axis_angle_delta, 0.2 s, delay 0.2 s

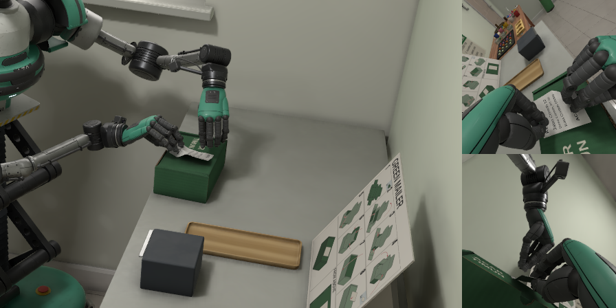R 517 136 101, 89 22 -41, 39 10 91, 0, tips 14 41 124, 20 51 125, 5 56 127, -13 47 122, -28 49 110. L 579 168 115, 7 3 -100, -45 89 0, 0, tips 13 -43 123, 22 -51 126, 4 -51 125, -13 -51 122, -28 -53 109. Base. Camera 1374 -1396 975, -37 81 -45, 88 47 11

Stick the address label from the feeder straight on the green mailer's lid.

right position: 0.2 0.0 -0.2; rotation: 0.24 0.96 -0.15 0.3; thumb: 0.3 1.1 -0.4; index: 0.0 -0.5 -0.2; middle: 0.0 -1.0 -0.4; ring: 0.0 -0.1 0.0; little: 0.0 0.0 0.0
left position: 0.3 -0.9 -2.2; rotation: -0.71 -0.62 0.35 0.1; thumb: 0.1 -0.2 0.0; index: 0.0 0.2 0.0; middle: 0.0 0.1 -0.1; ring: 0.0 0.0 -0.1; little: 0.0 0.0 0.0
base: 0.0 0.0 0.0
